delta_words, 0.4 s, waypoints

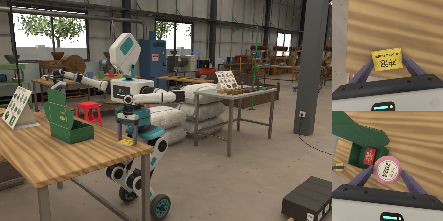R -753 385 1924, 15 87 -46, -74 41 54, 105. L -236 542 1627, -4 100 -8, -89 0 46, 104. Base. Camera 556, 0 21 98, 100 0 0

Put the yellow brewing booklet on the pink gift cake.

R right 0 close 9 L left 10 up 38 close 6 B500500500
